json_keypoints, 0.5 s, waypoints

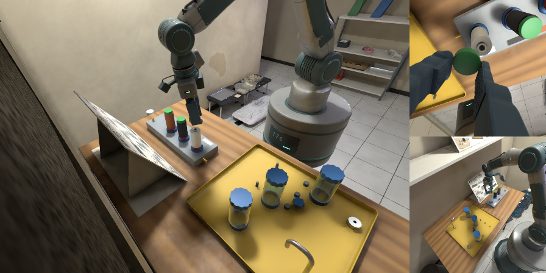R 533 -135 204, -17 1 -99, -59 -80 10, 33. Base. Camera 857 328 569, -47 -61 -64, -77 63 -4
{"arm": {"points": [552.7, -135.3, 322.4, 548.3, -113.4, 201.6, 516.9, -155.6, 206.7]}, "base": [0.0, 0.0, 0.000]}

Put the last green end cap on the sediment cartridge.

{"arm": {"points": [538.3, -156.2, 297.2, 533.8, -135.3, 176.4, 501.6, -174.9, 181.6]}, "base": [0.2, 0.3, 0.000]}
